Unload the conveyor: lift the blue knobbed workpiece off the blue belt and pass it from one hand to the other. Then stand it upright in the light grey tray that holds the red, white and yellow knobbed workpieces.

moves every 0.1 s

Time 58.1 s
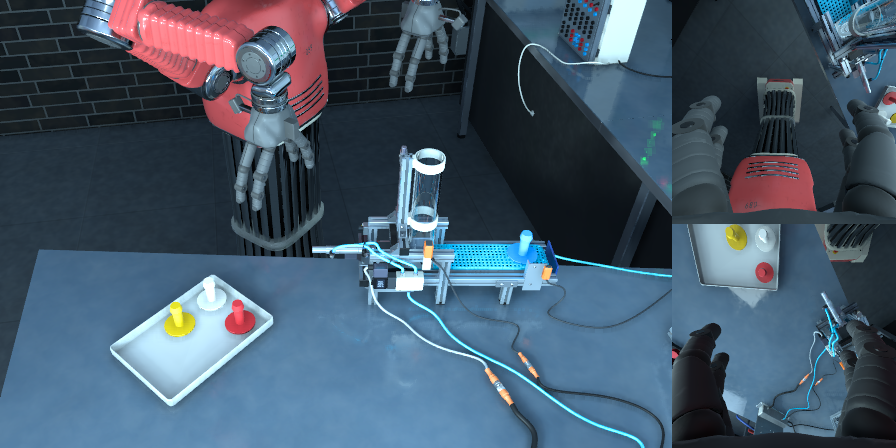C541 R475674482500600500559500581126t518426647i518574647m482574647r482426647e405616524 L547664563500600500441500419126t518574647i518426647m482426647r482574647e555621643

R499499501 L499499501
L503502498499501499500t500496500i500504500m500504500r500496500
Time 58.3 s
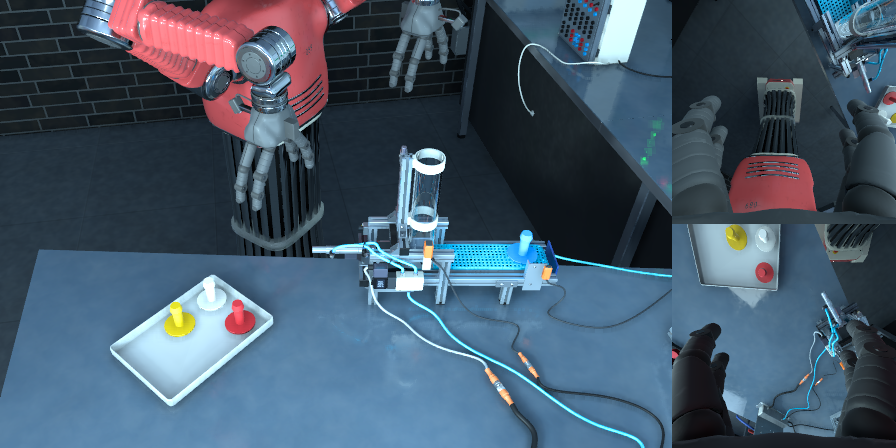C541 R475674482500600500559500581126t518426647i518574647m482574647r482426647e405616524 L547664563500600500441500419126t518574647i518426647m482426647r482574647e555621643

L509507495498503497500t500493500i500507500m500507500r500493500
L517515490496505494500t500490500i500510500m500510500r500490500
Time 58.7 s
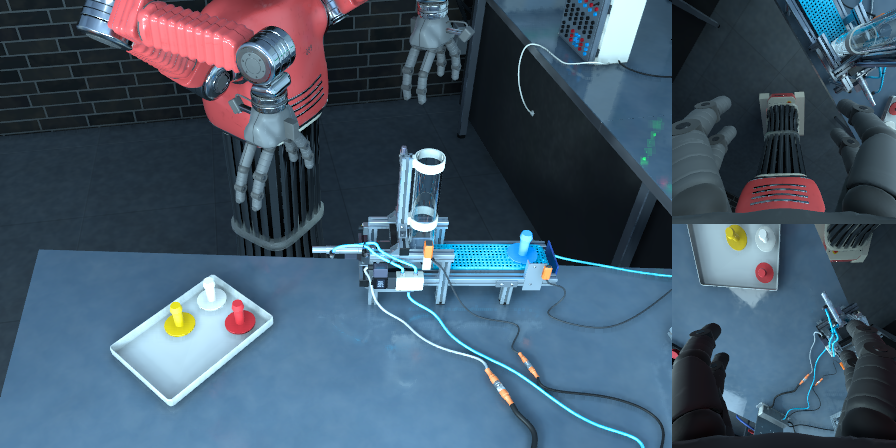C541 R475674482500600500559500581126t518426647i518574647m482574647r482426647e405616524 L555671558509599492434500424108t518562647i518438647m482438647r482562647e557623643

L529528482490512489500t500493500i500511500m500511500r500489500
L530530482489512489500t500495500i500511500m500511500r500489500
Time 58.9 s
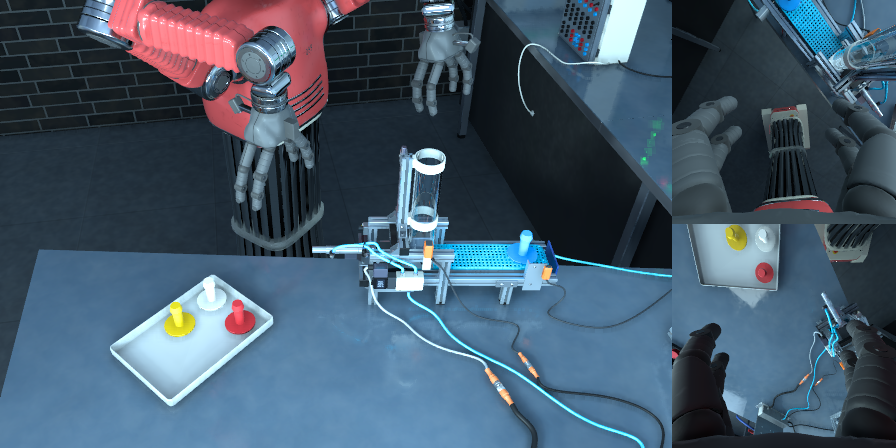C541 R475674482500600500559500581126t518426647i518574647m482574647r482426647e405616524 L560676555514598487430500429099t518558647i518443647m482443647r482557647e560626644

L530530482488512489500t500495500i500511500m500511500r500489500
L530530483487512490500t500494500i500511500m500511500r500489500e517514511
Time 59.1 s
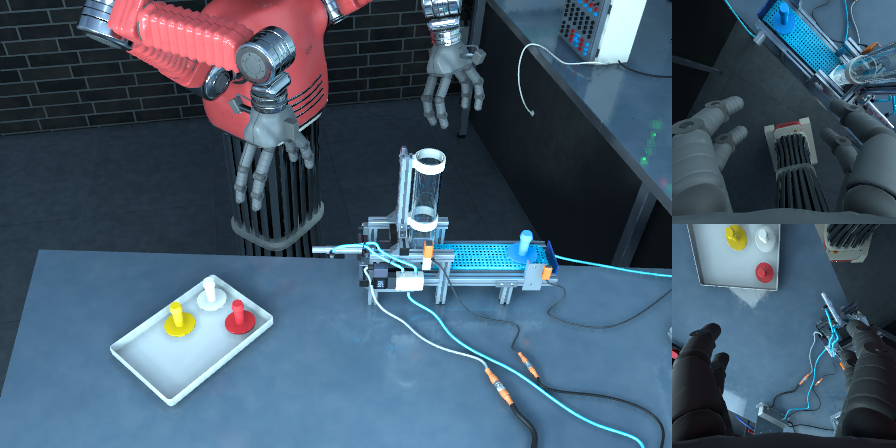C541 R475674482500600500559500581126t518426647i518574647m482574647r482426647e405616524 L568684549521595475422500437087t518554647i518451647m482451647r482549647e563629645

L529530483487511490500t500493500i500511500m500511500r500489500
L529530484487511491500t500492500i500511500m500511500r500488500
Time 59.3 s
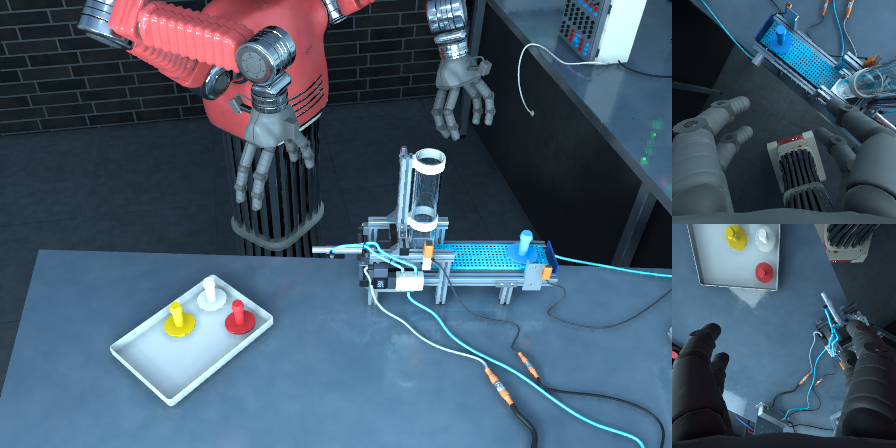C541 R475674482500600500559500581126t518426647i518574647m482574647r482426647e405616524 L574690546524591465418500443076t518550647i518458647m482458647r482542647e566632647

L529533483487512491500t500491500i500512500m500512500r500488500
L530533484486512492500t500491500i500506500m500506500r500495500
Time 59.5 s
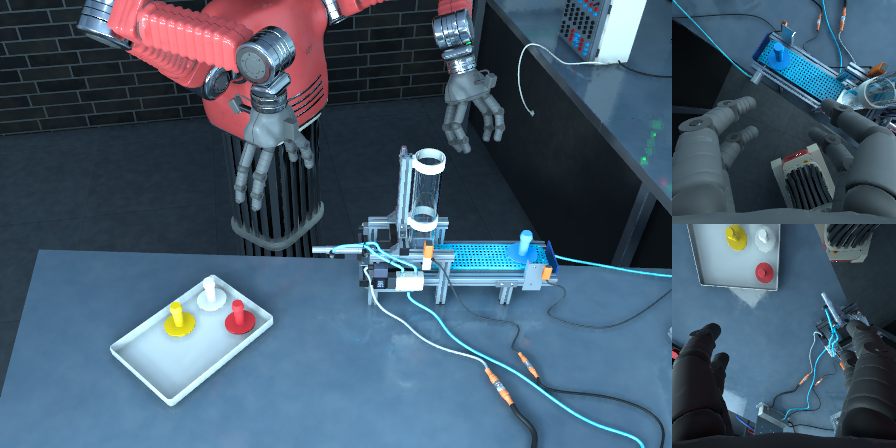C541 R475674482500600500559500581126t518426647i518574647m482574647r482426647e405616524 L580697542526585455413500450064t518544647i518464647m482464647r482535647e570637649

R500498500 L529533484486512493500t500491500i500505500m500505500r500495500
L528533484485512493500t500491500i500504500m500504500r500496500
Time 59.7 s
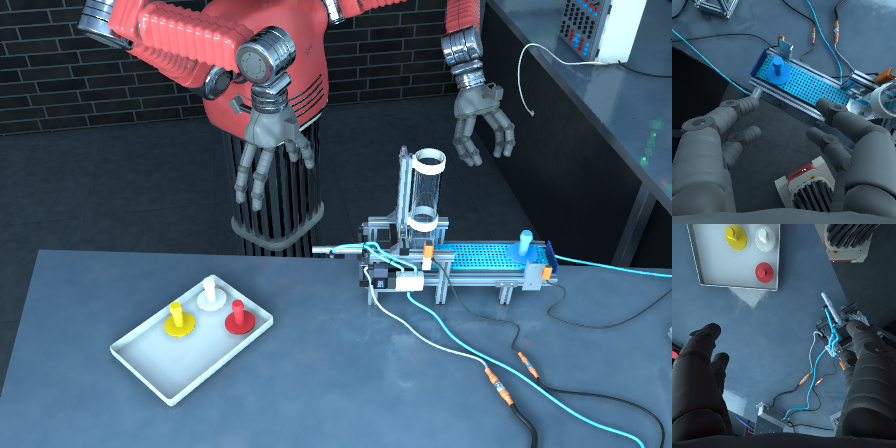C541 R475674482500600500559500581126t518426647i518574647m482574647r482426647e405616524 L586704538526579445409500458057t518539647i518466647m482466647r482534647e574643651

L529534483485511493500t500495500
L528534482485511494500t500495500
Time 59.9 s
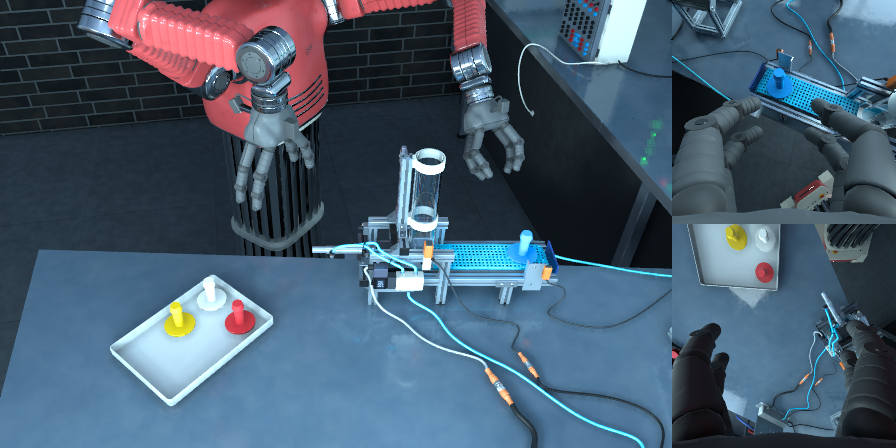C541 R475674482500600500559500581126t518426647i518574647m482574647r482426647e405616524 L592711534524572435406500465051t518535647i518468647m482468647r482532647e578650652

L528536481485512495500t500497499i500504499m500504499r500496499
L526537481485511496500t500491498i500513497m500513497r500488497e508542497
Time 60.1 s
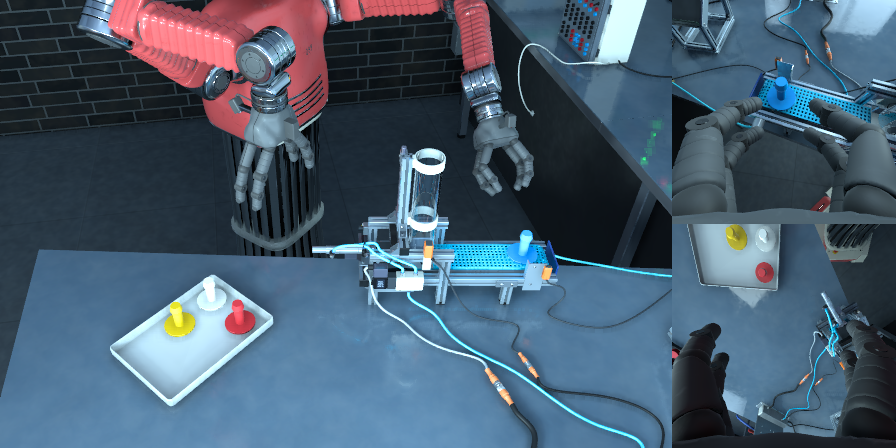C541 R475674482500600500559500581126t518426647i518574647m482574647r482426647e405616524 L597718529520564426404500473046t518533646i518470646m482470646r482530646e580659653

L523535481486510496500t500498500i500499500m500499500r500501500
L517530481489508497500i500497501m500497501r500503501
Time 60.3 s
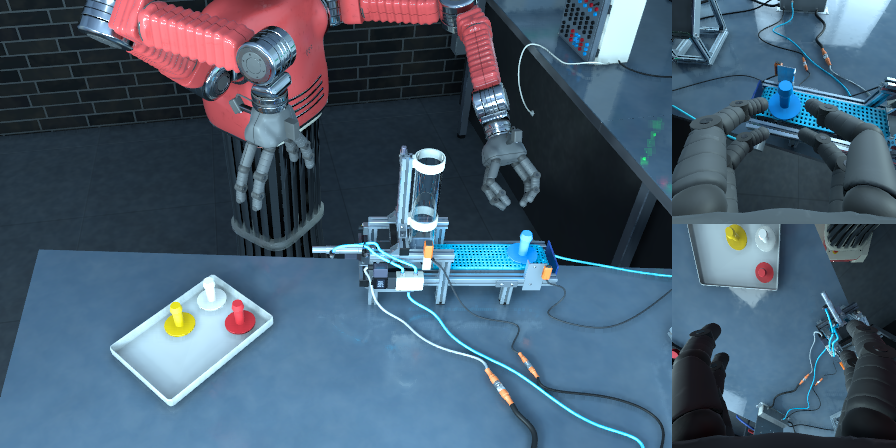C541 R475674482500600500559500581126t518426647i518574647m482574647r482426647e405617524 L601726525517557419402500480040t518530646i518474646m482474646r482526646e581667651

L511520484493504499500t500502501i500493501
L505511490496502500500
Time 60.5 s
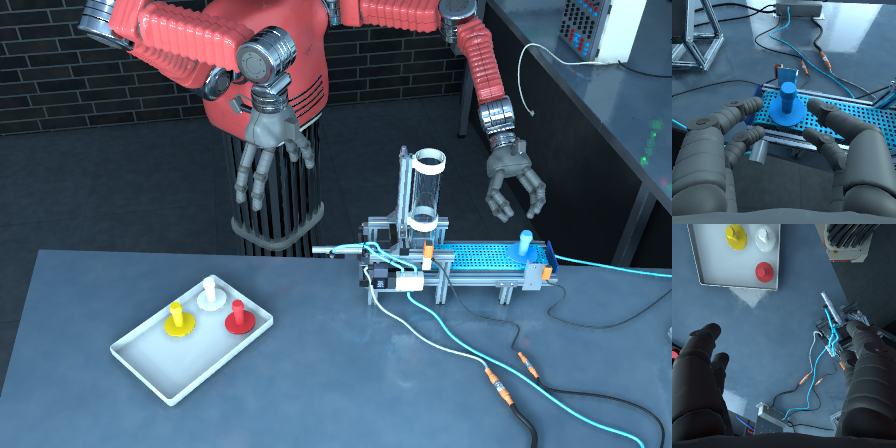C541 R475674482500600500559500581126t518426647i518574647m482574647r482426647e405617524 L603729523515554417402500482045t518531647i518470647m482470647r482530647e580672649

L501504496
hold
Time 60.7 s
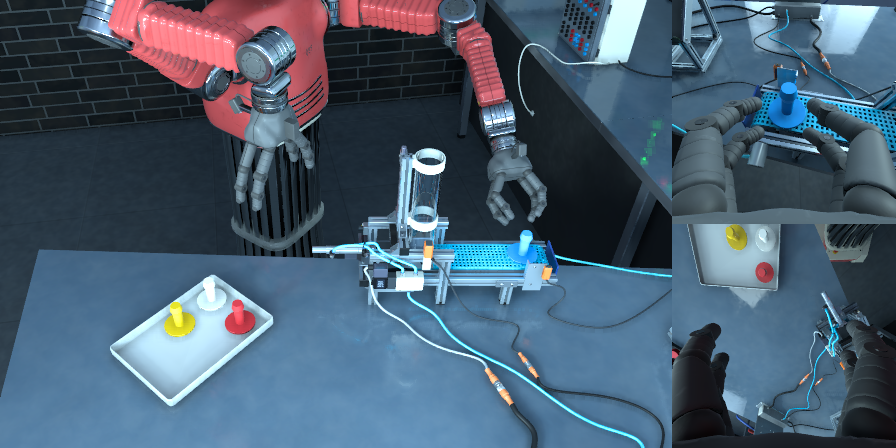C541 R475674482500600500559500581126t518426647i518574647m482574647r482426647e405617524 L603730521514553416401500483046t518531647i518469646m482470647r482530647e580675648

hold
hold
